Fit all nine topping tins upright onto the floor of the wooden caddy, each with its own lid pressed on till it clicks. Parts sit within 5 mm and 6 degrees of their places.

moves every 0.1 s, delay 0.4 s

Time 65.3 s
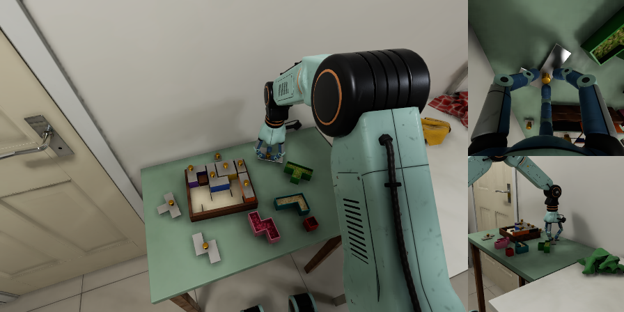C550 R532650383500600501476501403025t500480647i518510647m482511647e541539311

R500498500t500506497i492495495m508495495
R500493500t500518490i478487484m522487484
R501483498500504500500t500528481i467481470m533481470
R502475495500509500500t500530479i465480467m535480467
R503475489500518500500m534481468
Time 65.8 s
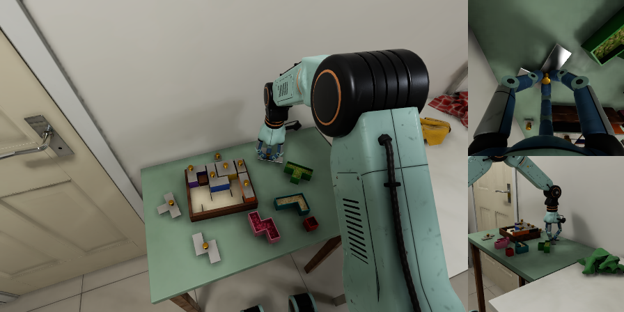C550 R532650383500600501476501403012t500486647i512507648m488507648e541539311

R505481484500526500500i466480468
R506489480500533500500t500528481
R507496478499537500500
R507499477499538500500
R507500477499538500500
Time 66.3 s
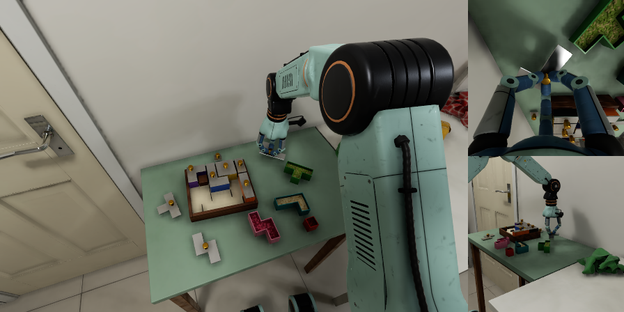C550 R533641380500600501462501408008t500488646i511507646m490506646e542534306

R507500477500538500500
R507500477500538500500
R507500477499538500500
R507500477499538500500
R507500477500538500500
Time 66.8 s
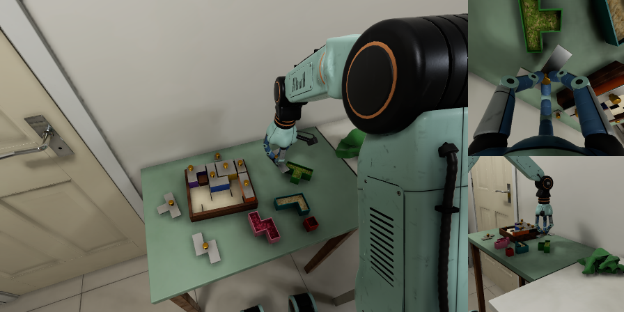C550 R536639368500600501412500452008t500488646i511507646m490506646e543526297

R507500478500538500500
R507499477499538500500
R507499477499538500500
R507500478499538500500
R507500478500538500500
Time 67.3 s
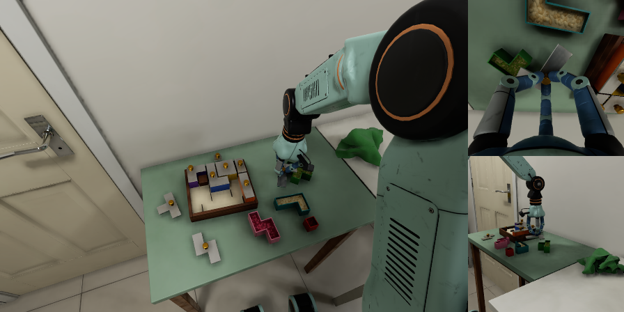C550 R540639356500600501403500523008t500488646i511507646m490506646e545519289

R506500478500536500500
R506500479499534500500
R505501485499525500500
R503503491500516499500
R501504496500508499500
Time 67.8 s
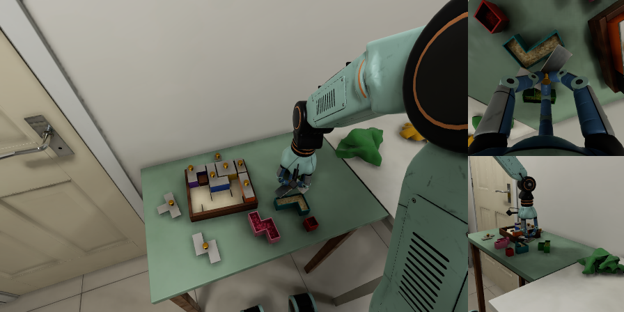C550 R544638343500600501442499582008t500488646i511507646m490506646e546515281

R500503499
hold
hold
R500500500i466479467m534482469
hold
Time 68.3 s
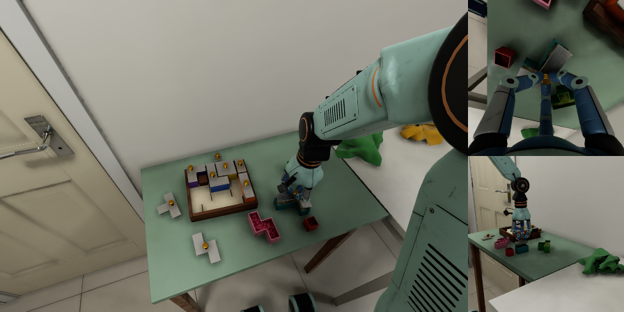C550 R546640336501600501480499598008t500488646i511507646m490506646e547513277

hold
R500502500500498502500
R501503500500496503500
R501504500
R500505500501498500500
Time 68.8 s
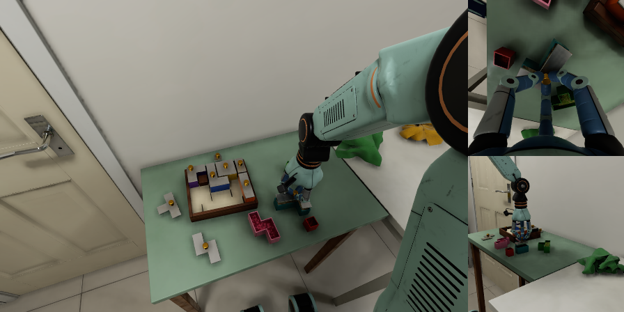C550 R546640336501600501480500598008t500488646i511506646m490506646e547513277

R500506500
R500507499500500500500
R500507499
R500506500
R500507500
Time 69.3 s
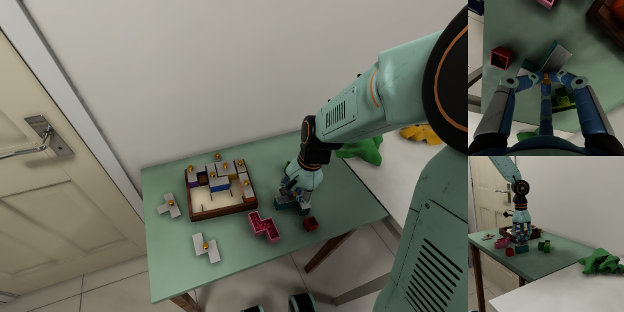C550 R546642336499600501475498597008t500488646i511506646m490506646e547514278

R500508500
R500507500i466480469m534480469
hold
hold
R500504500
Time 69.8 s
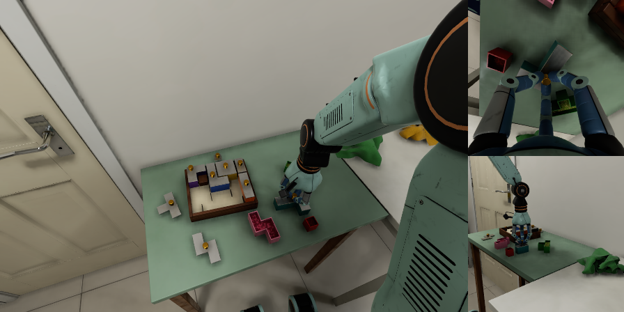C550 R546644336498600501476498597008t500488645i511506646m490506645e547514281

R499499500500501500500
R496487500500504500500
R491473501500509500500
R482465501500519500500
R473464502499528500500
R467467503499534500500
R464471504500537500500
R463481503500538500500
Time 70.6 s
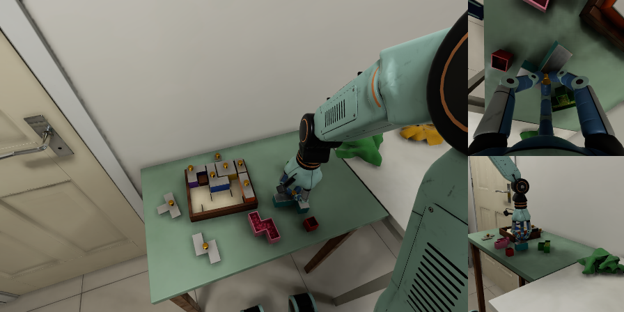C550 R544638336499600502483498598008t500488645i511507646m490506646e547512276

R463491503500538500500
R463498504500538501500
R463500504500539501500
R465499503500538501500
R467500502501534501500
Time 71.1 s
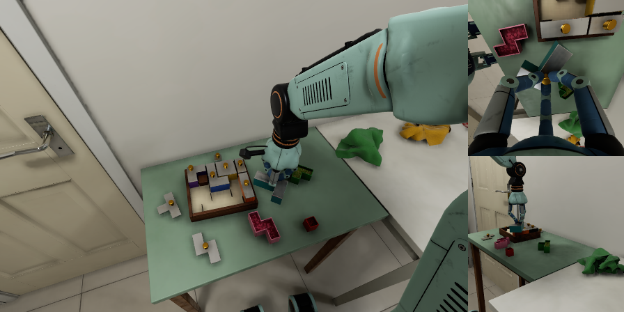C550 R527622338500600502544498590008t500488645i511507646m490506646e545509268

R475501501501526501500
R484502501500517500500
R492503501500509500500
R497503501
R500502500
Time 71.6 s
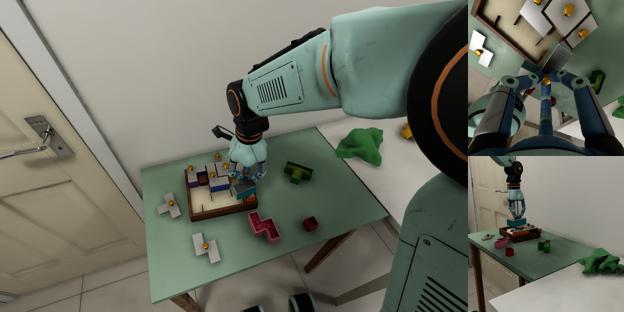C550 R507622340501600502592498540008t500488645i511507646m490506646e539512273

R501501500500500501500
hold
R500499500
hold
hold
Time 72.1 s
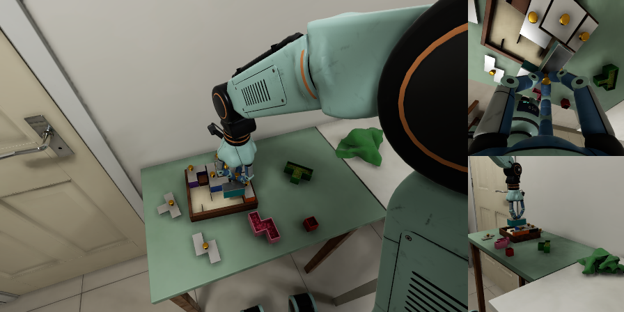C550 R502623340501600502597498524008t500488645i511507646m490506646e537513275

hold
R500501500499499500500
R500504500499498501500
R500509500
R500513500
R500515500
